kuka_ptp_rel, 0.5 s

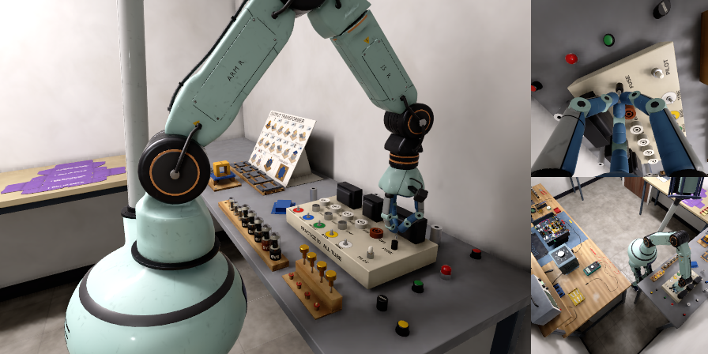R joints 11 26 109 2 37 -139, 446 -93 118, 0 0 -100, -59 81 0, 2, tips 0 -10 146, 8 4 146, -7 3 146. Torso joints 284. Base. Camera -104 -574 493, 39 86 -33, 90 -43 -5

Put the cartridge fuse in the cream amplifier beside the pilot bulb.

PTP_REL {A1 -0.32, A2 0.72, A3 0.11, A4 -0.03, A5 -0.84, A6 0.33}
GRIP(0.0)
